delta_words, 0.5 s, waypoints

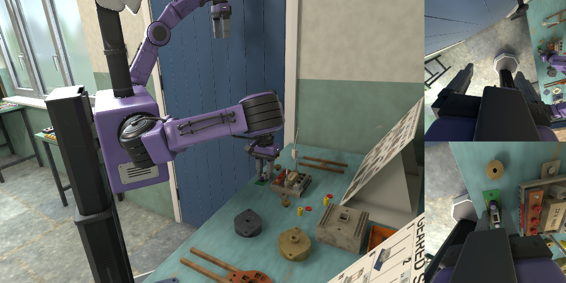R 155 523 935, 0 100 0, 81 0 -58, 30. L 38 40 1317, 0 100 0, 34 0 -94, 94. Base. Camera 543, -3 37 93, 100 8 0

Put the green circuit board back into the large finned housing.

R left 1 up 12 close 30 L right 0 B500500500
